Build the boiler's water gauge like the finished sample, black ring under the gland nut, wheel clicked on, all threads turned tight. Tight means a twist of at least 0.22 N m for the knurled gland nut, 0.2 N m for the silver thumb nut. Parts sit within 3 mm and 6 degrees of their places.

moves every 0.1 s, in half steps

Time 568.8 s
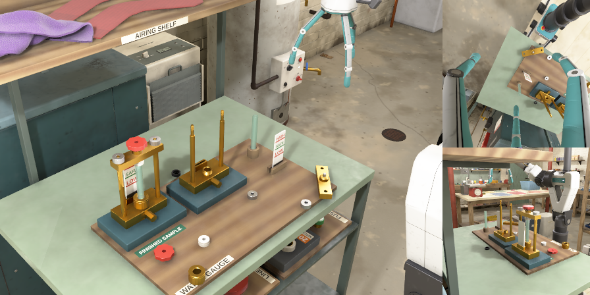C534 R572644561500600500429500429175t500404700i583548700m417548700e659588567

R499498496
R491504494500498500500t500506500i495497500m505497500
R479514490500496500500t500512500i490494500m510494500
R458534485500488500500t500512500i490494500m510494500
R438556480500478500500t500511500i491495500m509495500
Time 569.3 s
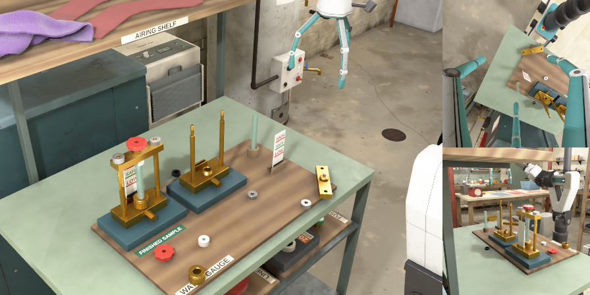C534 R569647560500600500432500427153t500417700i572541700m428541700e657588568

R423578475500466500500t500511500i490495500m510495500
R413592472501458502500t500511500i491495500m509495500
R412602470501452502500t500511500i491495500m509495500
R414608469501450502500t500511500i491494500m509494500e415534514
R420610472500452500500t500511500i491494500m509494500
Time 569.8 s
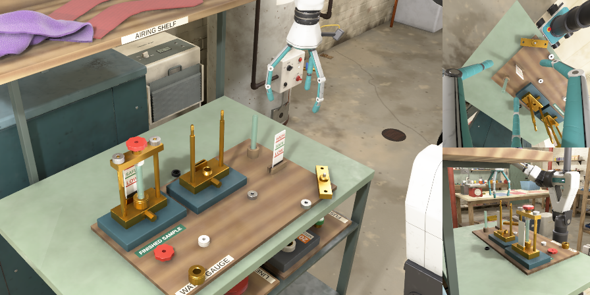C534 R552666555500600500456500410117t500436700i557533700m443533700e641593571

R431610477500458500500t500511500i490494500m510494500
R449598482501466502500t500511500i490495500m510495500
R468580488501478502500t500511500i490495500m510495500
R484552491501486502500t500512500i490494500m510494500
R494528495t500512500i490494500m510494500
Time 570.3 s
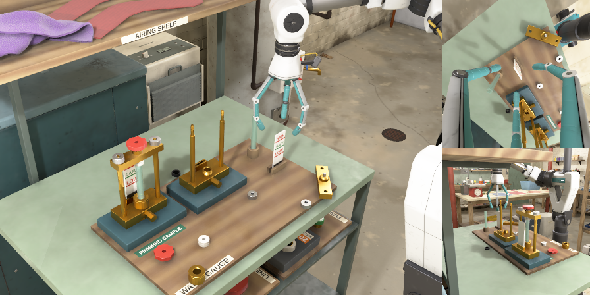C534 R544683553501600500474500404079t500456700i541523700m459523700e629599572

Rt500512500i490494500m510494500
Rt500512500i489494500m511494500
Rt500513500i489494500m511494500
Rt500513500i489494500m511494500
Rt500506500i489494500m511494500
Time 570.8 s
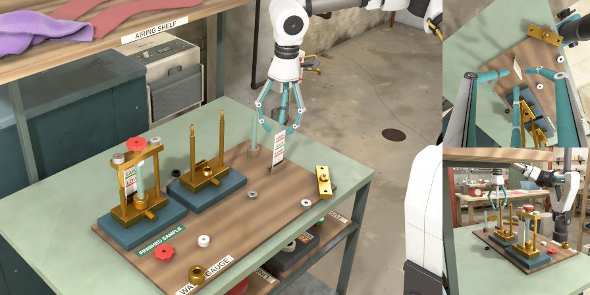C534 R543684553500600500475500403039t500477700i523514700m477514700e629600573

Rt500505500i495497500m505497500
R501496494i499499499m501499499
R500494493t500511497i489493496m511493496
Rt500500499i498499500m502499500
Rt500497500
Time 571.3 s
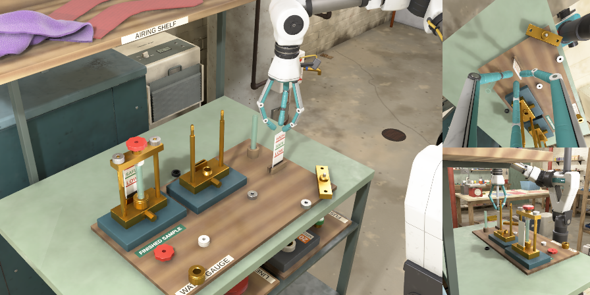C534 R543684552500600500474500403022t500482698i515509699m485509699e629600573

hold
R501498497t500499501
hold
R501502497
R501516497
R499536496
R499560496
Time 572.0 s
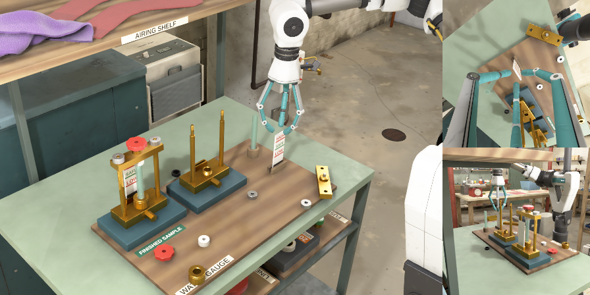C534 R543686552500600500474500403028t500480700i517510699m482510699e629601573

R501578497
R501588497e493536515
R501588497e490538514
R501572497e492528510
R499554496
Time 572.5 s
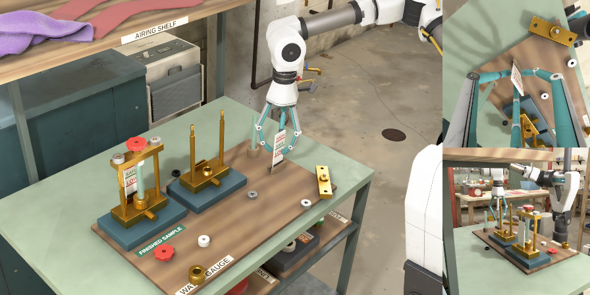C534 R543702552500600500474500403028t500480700i517510700m482510700e626607575

R501534497
hold
R501506497
hold
hold
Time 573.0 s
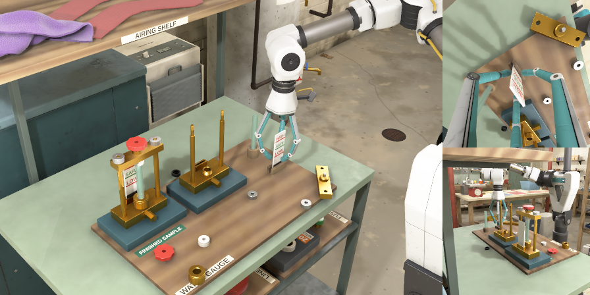C534 R543707552500600500475500403028t500480700i517510700m482510700e625609576

Rt500503500i498498500m502498500
Rt500505500i496497500m504497500
Rt500505500i496497500m504497500
Rt500505500i496498500m504498500
Rt500505500i496498500m504498500
Rt500505500i496498500m504498500
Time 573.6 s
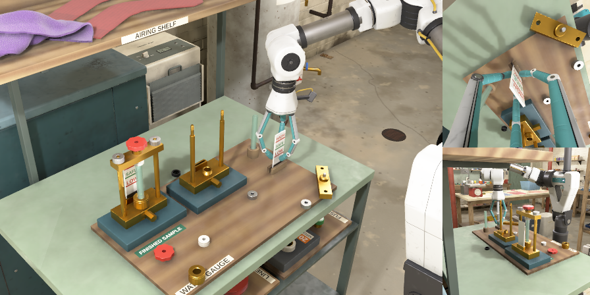C534 R543707552500600500474500403013t500488700i512507700m488507700e625609576

Rt500505500i496498500m504498500
Rt500505500i496498500m504498500
Rt500506500i495497500m504498500
Rt500500499i500500499m505497500
Rt500499499i500500499m505497500
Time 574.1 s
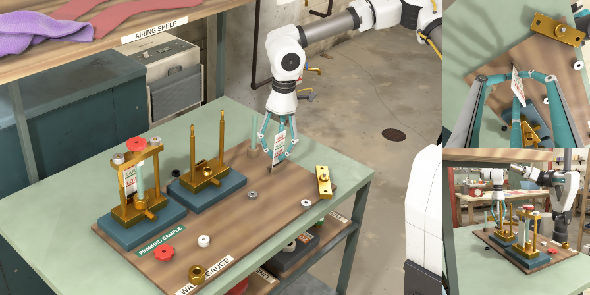C534 R543707552500600500474500403004t500493700i509506700m493503700e625609576

Rt500507498i492495497m505498498
Rt500515495i482490493m514493493
Rt500521492i474485488m522488488
Rt500521491i472483486m525486486
hold
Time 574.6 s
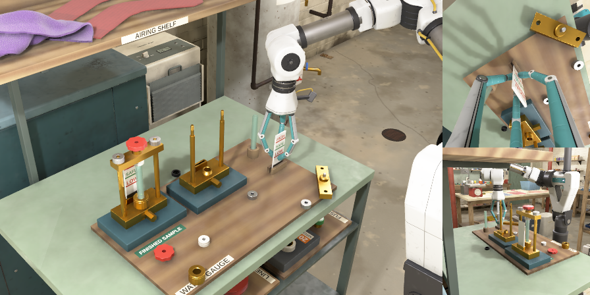C534 R544707552500600500474500403000t500496699i508505700m496503699e625609576

Rm524486487
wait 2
R501478497
R498458497
R489432488
R478416479
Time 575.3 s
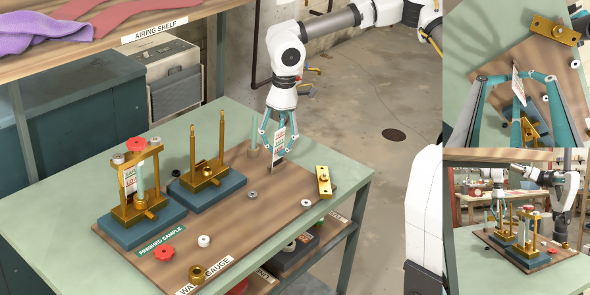C534 R543702552500600500474500403000t500497699i508505700m496503699e626607575

R456406460
R436402445
R418404430499500498500
R408408422e412460446
R403414418
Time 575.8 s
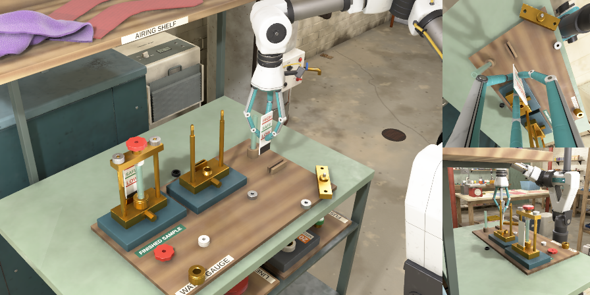C534 R531684542501600500474500403000t500497699i508505700m496503699e615599568

R399418416
R397420420
R394418430500498500500
R391414446
R391414465
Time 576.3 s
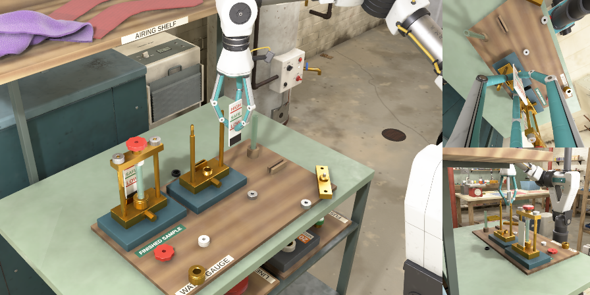C534 R510668528502600500475500403000t500497699i508505700m496503699e595594553

R402426494
R416446519498500501500
R434490535
R449536539500500500500
R465584534
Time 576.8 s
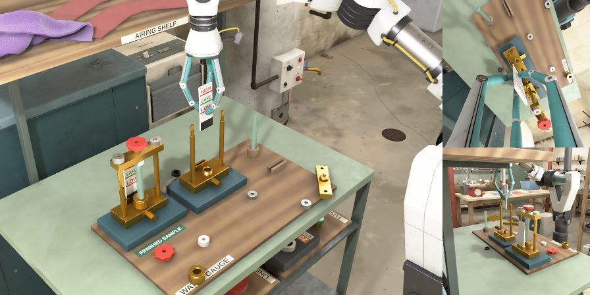C534 R494661531502600498475499403000t500497699i508505700m496503699e581597543

R475614524500498500500
R486622515
R492616506
R496594501
R499570496
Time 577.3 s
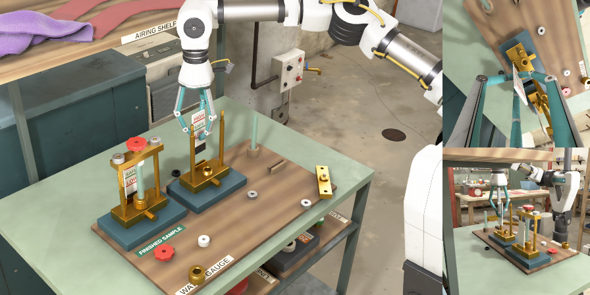C534 R490683535502600498476499403000t500497699i508505700m496503699e578608546

R499542496
hold
R501506497
hold
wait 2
R498496494501498497500
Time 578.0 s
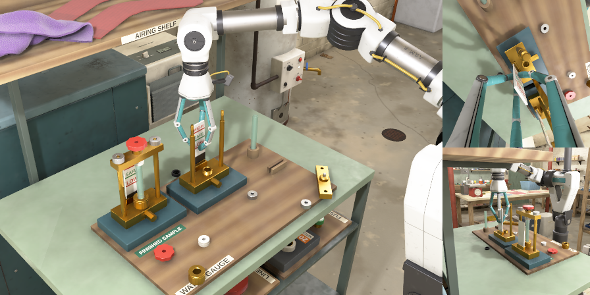C534 R490688535502600498476499403000t500497699i508505700m496503699e578611547

R497496492501498494500
R497498492
R498502494
R499504498
R500502500502500499500
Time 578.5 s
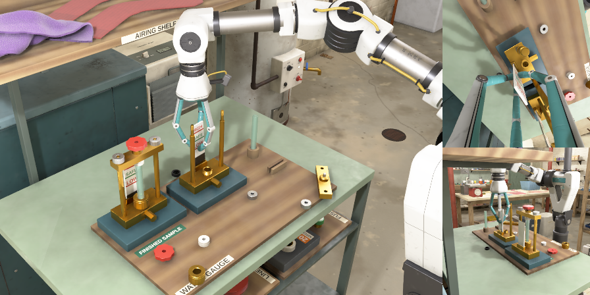C534 R490689534505600499477500403000t500497699i508505700m496503699e576612545

R501500497
R503500493
hold
R502500496
R498498497
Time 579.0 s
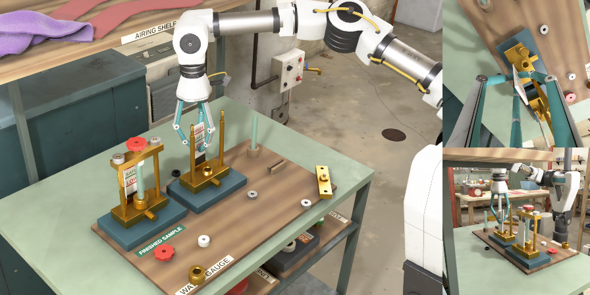C534 R490689534505600499477500403000t500497699i508505700m496503699e576612545

R497500495
R498500494497500502500
R501502497495500503500
R507504503493500507500
R508508504491500508500
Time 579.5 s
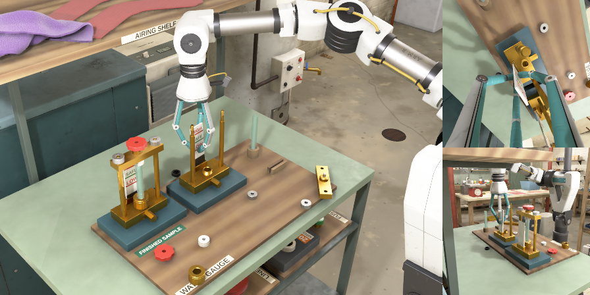C534 R490690534503600497477498403000t500497699i508505700m496503699e577612546

R508510504493500507500
R506512501
R502514499e503506505
R499512496
R499508496
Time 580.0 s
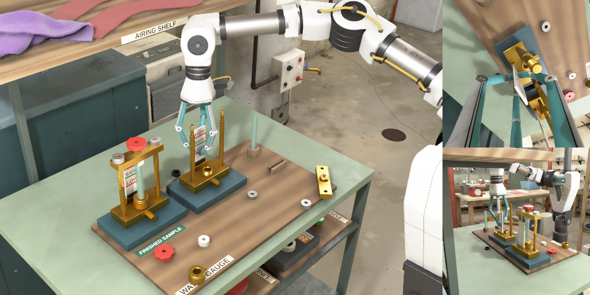C534 R490693535500600494477494403000t500497699i508505700m496503699e579613550

hold
hold
hold
Rt500514494i481488491m517490491
Rt500504499i494496498m505497498
Rt500499500i501500500m499500500
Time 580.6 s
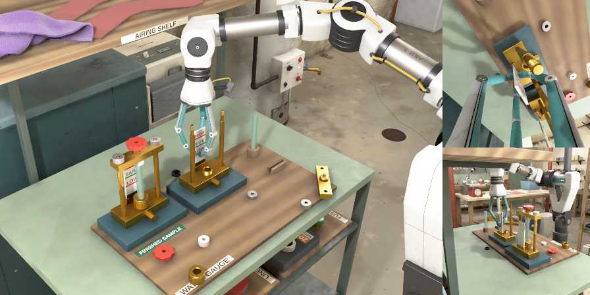C534 R490693535500600494477494403000t500496699i508505700m496503699e579613550

Rt500499500i501501500m499501500
Rt500498500i501501500m499501500
Rt500498500m499501500
Rt500493500i504502499m495503500
Rt500487500i509505499m490506500
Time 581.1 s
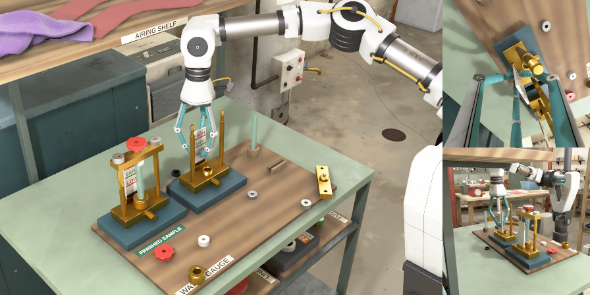C534 R490693535500600494477494403012t500489699i513508700m491506699e579613550

Ri508504499m490505500
Rt500494500i503501500m494503500
hold
hold
Rt500499500
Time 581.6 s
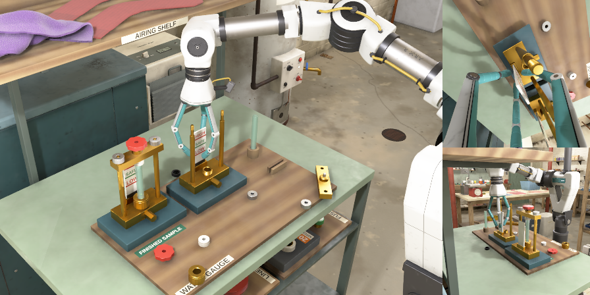C534 R490693535500600494477494403028t500480699i518510699m483510699e579613550

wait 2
R501474497
R501450497
R501416497
R501394494t500499500i501501500m499501500
R502376496
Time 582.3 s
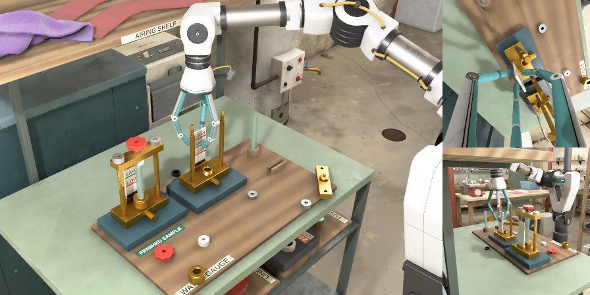C534 R490683535500600494477494403029t500479699i518510699m482510699e580609548

R504368499
R516370509503500501500
R528382520
R546418536504502499500
R562454552
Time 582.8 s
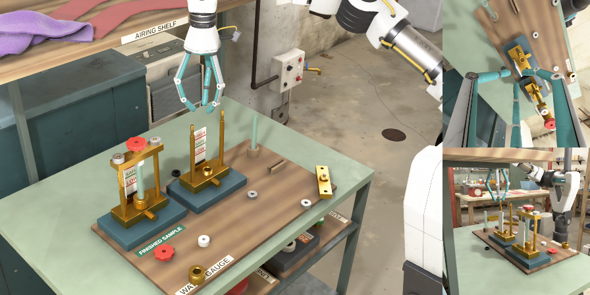C534 R494660537500600495477495403030t500478699i519511699m482511700e583599546

R581492568
R596516580502502499500
R606530588504502499500e603494577
R610536590504502499500
R607540589504502499500
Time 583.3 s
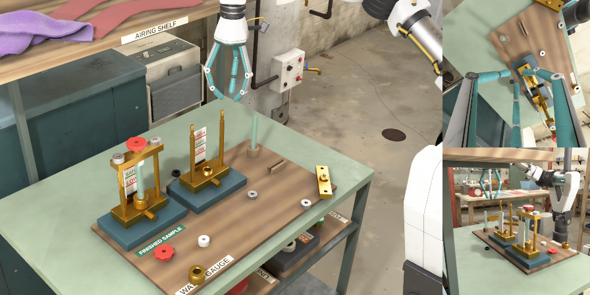C534 R512662554500600498475497403030t500478699i519511699m482511700e602596559

R600550582504502499500
R580566567
R559584547
R534584525502502499500
R517570510
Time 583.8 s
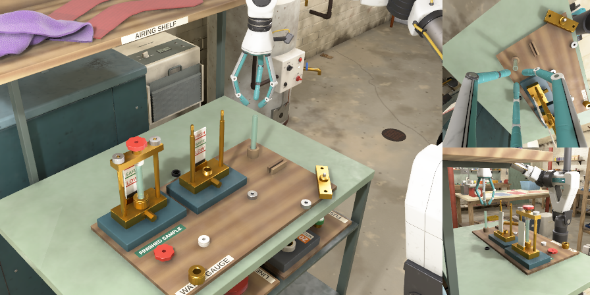C534 R527675567500600499474499403030t500478699i519511699m482511700e617601570

R506542501
R502520496502500499500
hold
hold
hold
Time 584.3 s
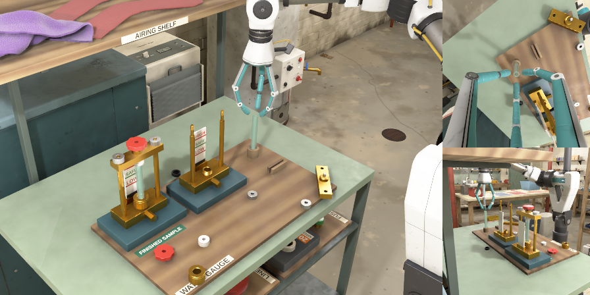C534 R528681567500600500474500403030t500478699i519511699m482511700e617603571

R501498497
R501510497
R502530496
R502556496
R502580496e496532512
